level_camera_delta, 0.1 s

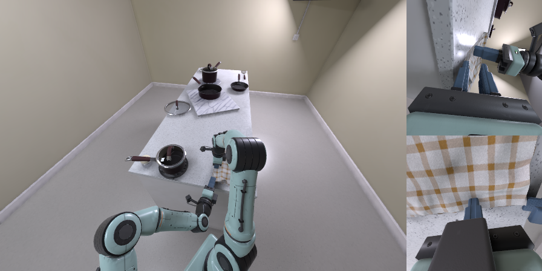R 80 706 464, -1 100 0, -11 0 -99, 0. L 52 691 358, 31 22 92, 8 -97 21, 24. Camera 1622, 0 69 72, 100 0 0

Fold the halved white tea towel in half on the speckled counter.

R500501500 L495499487500501501503
